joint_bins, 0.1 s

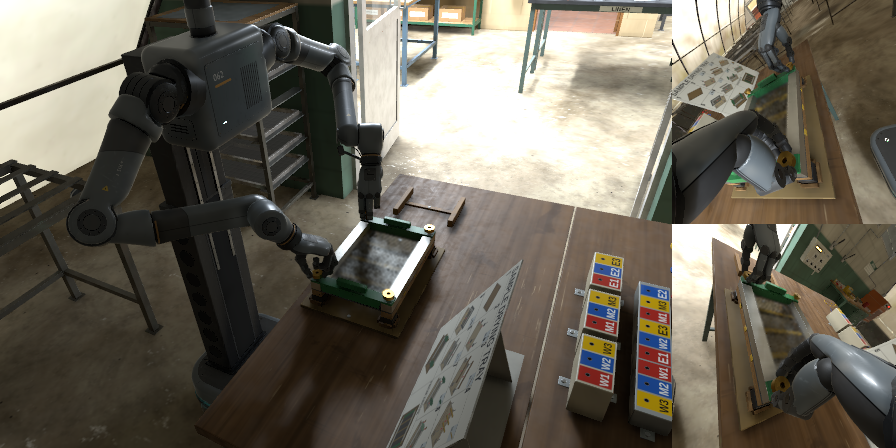R joints -6 55 -41 128 29 -47 8, 394 -144 104, -1 -1 -100, 69 72 -1, 18, tips 16 28 123, 25 64 125, 6 63 124, -13 42 57. L joints 13 69 -55 127 53 -37 -10, 395 149 102, 0 1 -100, -41 91 1, 18, tips 17 -30 123, 25 -65 124, 6 -64 123, -14 -42 56. Torso joints 818. Base. Camera 916 -933 893, -41 71 -57, 88 46 -6

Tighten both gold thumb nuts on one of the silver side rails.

116 104 130 125 89 113 158 9 128 128 128 128 128 128 128 128 128 128 128 128 145 125 123 117 169 112 73 9 128 128 128 128 128 128 128 128 128 128 128 128 128 128 128 128
